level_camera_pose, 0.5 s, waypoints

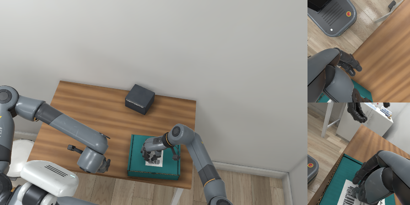R 80 1235 594, -4 99 -12, -98 -2 19, 6, tips 16 36 123, 24 58 124, 6 58 125, -14 58 121. L -124 1137 569, 23 45 86, 12 -89 44, 63, tips 17 -7 124, 27 -86 125, 6 -86 125, -16 -86 121. Base. Camera 1323, 6 81 59, 100 -8 0
R520809399496599488402498519006t500500500i500500500m500500500r500500500 L469784392523545586512411544063t500500500i500500500m500500500r500500500 B500500500

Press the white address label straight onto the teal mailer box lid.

R520811397496599488402498519007i500501500m500501500 Li501500500r500501500
